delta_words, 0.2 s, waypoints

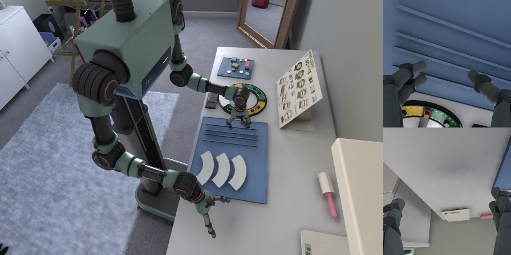R 33 984 338, 51 83 -21, 39 0 92, 126, tips 0 -75 146, 12 74 147, -12 74 147. L 176 1043 848, 0 100 0, -100 0 -5, 63, tips 0 40 145, 12 -39 147, -12 -40 147. Base. Camera 1121, -6 77 64, 100 8 0

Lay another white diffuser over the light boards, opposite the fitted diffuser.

R right 0t500500500i500500500m500500500 L right 0 open 1t500500500i500499500m500499500 B503502438
